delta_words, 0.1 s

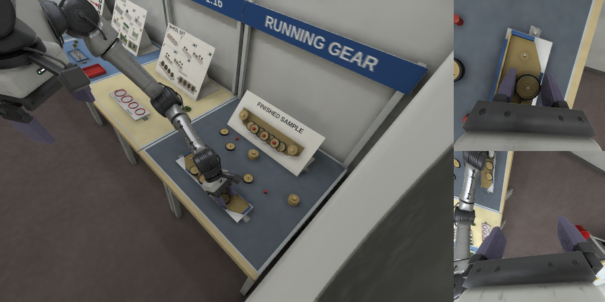R -268 262 295, 6 100 3, -26 5 -97, 94. L 36 758 413, 45 81 -37, -64 0 -77, 46. Base. Camera 799, 4 76 65, 100 -5 0

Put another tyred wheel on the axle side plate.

R right 0 L down 1 open 11 B500500500
